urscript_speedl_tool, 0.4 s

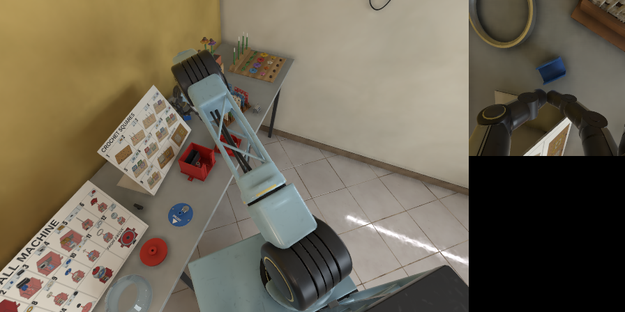R -272 843 939, -20 98 5, 96 21 -20, 0, tips 0 -12 176, 30 125 157, 0 9 179, -30 125 157. Base. Camera 919, 0 80 60, 100 0 0

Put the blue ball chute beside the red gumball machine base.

speedl(in_tool([0.010, 0.007, -0.006, 0.03, 0.01, -0.28]), a=5)
rq_move(255)
set_thumb([0.000, -0.002, 0.000])
set_index([0.000, -0.026, 0.023])
set_middle([0.000, 0.001, 0.000])
set_ring([0.000, -0.027, 0.021])
set_base([0.000, 0.000, 0.000])
